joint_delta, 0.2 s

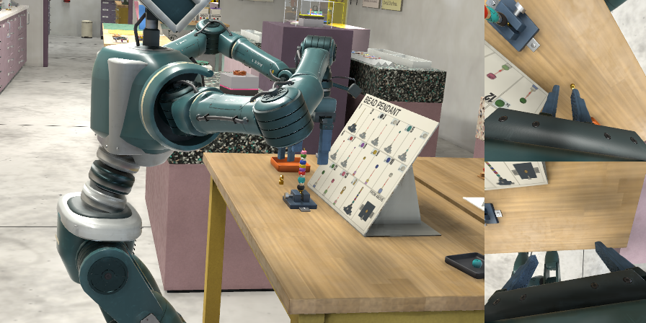R joints 116 78 -89 131 -67 107 -123, 297 -301 1054, 0 -1 -100, 0 -100 1, 110. L joints 114 33 -118 103 -73 72 87, 452 137 939, 0 0 -100, -42 91 0, 24. Torso joints 359. Base. Camera -395 -1645 1383, 36 90 -23, 93 -36 6

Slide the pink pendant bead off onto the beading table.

R501500500499501501500500 L529453538484546536429500 B500500500
